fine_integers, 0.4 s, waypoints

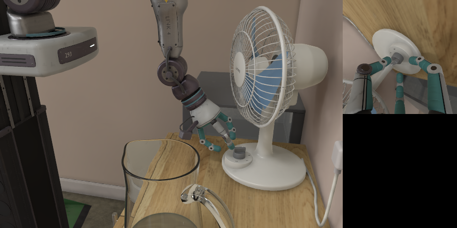R 528 26 74, 59 3 -81, -42 87 -27, 40, tips 0 -26 123, 23 13 123, -23 13 123. Camera 567 -656 447, -24 89 -40, 97 25 -2
52779,2646,7409,-6615,24304,-1738,3962,0,-2586,12297,2325,1342,12263,-2322,1341,12264

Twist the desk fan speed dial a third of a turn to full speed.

55133,2760,6599,-7519,24338,-1924,2857,0,-2024,12302,1775,1098,12323,-1772,1096,12324
